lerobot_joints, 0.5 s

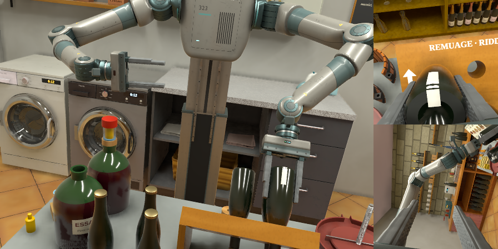R joints 32 64 -49 111 -19 50 -8, 480 -163 477, 0 100 4, 0 4 -100, 65. L joints 87 36 -125 94 29 -41 -84, 766 228 244, 66 -7 -75, -8 -100 3, 70. Torso joints 925. Base. Camera 1573 -9 744, -93 -4 -37, -8 99 9
{"right_j1.pos": 31.5, "right_j2.pos": 63.6, "right_j3.pos": -49.0, "right_j4.pos": 111.5, "right_j5.pos": -19.2, "right_j6.pos": 50.4, "right_j7.pos": -8.0, "right_grip.pos": 51, "left_j1.pos": 87.3, "left_j2.pos": 35.5, "left_j3.pos": -125.2, "left_j4.pos": 93.9, "left_j5.pos": 29.0, "left_j6.pos": -41.2, "left_j7.pos": -83.6, "left_grip.pos": 54, "t1.pos": 924.7, "forward.pos": 0.0, "left.pos": 0.0, "turn_left.pos": 0.0}

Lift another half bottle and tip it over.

{"right_j1.pos": 32.1, "right_j2.pos": 63.5, "right_j3.pos": -49.3, "right_j4.pos": 111.1, "right_j5.pos": -19.6, "right_j6.pos": 50.5, "right_j7.pos": -7.3, "right_grip.pos": 51, "left_j1.pos": 87.7, "left_j2.pos": 35.8, "left_j3.pos": -125.2, "left_j4.pos": 94.8, "left_j5.pos": 29.2, "left_j6.pos": -41.7, "left_j7.pos": -83.7, "left_grip.pos": 66, "t1.pos": 924.7, "forward.pos": 0.0, "left.pos": 0.0, "turn_left.pos": 0.0}
